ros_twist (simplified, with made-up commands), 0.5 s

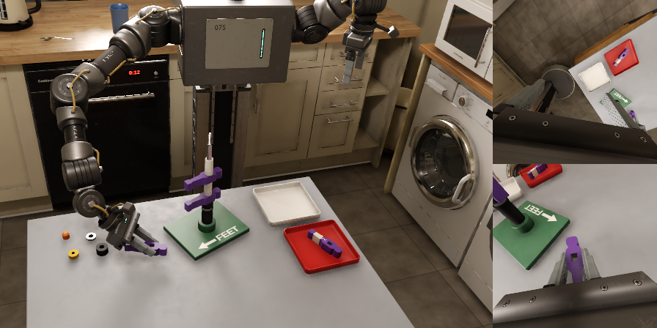R 633 -323 41, 23 73 -64, 96 -29 0, 26. L 401 278 428, 0 0 -100, 78 -63 0, 110. Camera 1638 -355 1050, -78 22 -58, 21 97 7

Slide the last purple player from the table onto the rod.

right_twist: {linear: {x: -0.021, y: 0.040, z: 0.199}, angular: {x: 0.00, y: 0.01, z: 0.35}}
right_gripper: {position: 0.000}
left_twist: {linear: {x: 0.000, y: 0.000, z: 0.000}, angular: {x: 0.00, y: 0.00, z: 0.00}}
left_gripper: {position: 0.110}
